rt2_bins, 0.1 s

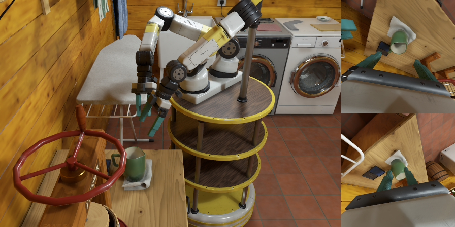R 94 477 221, -40 43 -81, -87 -45 20, 40. L -34 572 259, 19 46 -87, -92 40 0, 110. Camera -846 1279 986, 59 -61 -53, -72 -70 1

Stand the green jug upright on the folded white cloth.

0 127 128 129 128 128 128 70 128 128 128 128 128 128 0
